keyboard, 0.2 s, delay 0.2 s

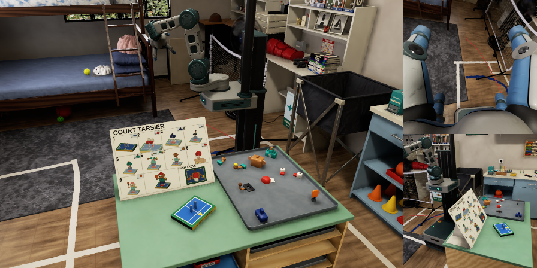R -266 426 2027, 5 54 84, 90 35 -27, 160, tips 0 -93 158, 93 0 158, 0 93 158, -93 0 158. Base. Camera 839, 0 47 88, 100 0 0

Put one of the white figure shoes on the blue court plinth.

B 5 0 1.4
